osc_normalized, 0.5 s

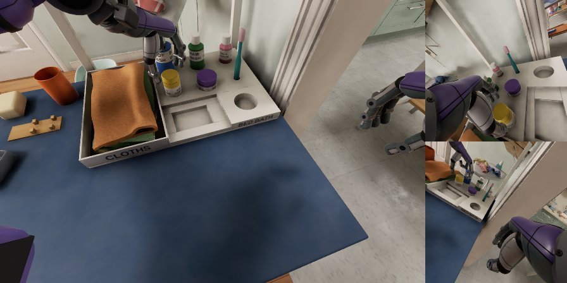R 405 -228 122, 0 0 -100, 94 35 0, 34, tips 15 22 124, 21 71 126, 4 71 125, -12 72 122. L 556 162 95, 1 -3 -100, -91 41 -2, 56, tips 15 -11 125, 24 -82 125, 6 -82 125, -10 -40 66. Base. Head 8 56. Camera 197 10 356, 55 8 -83, 14 -99 0

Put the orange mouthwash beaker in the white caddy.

[0.000, 0.000, 0.000, 0.000, 0.000, 0.000, 0.30, 0.000, 0.000, 0.000, 0.000, 0.000, 0.000, 0.000, 0.000, 0.000, 0.000, 0.000, 0.000, -0.075, 0.050, 0.231, 0.043, 0.017, 0.065, -0.16, 0.000, 0.000, 0.000, 0.000, 0.000, 0.000, 0.000, 0.000, 0.000, 0.000, 0.000, 0.000, 0.000, 0.000, 0.000, 0.000, 0.000]
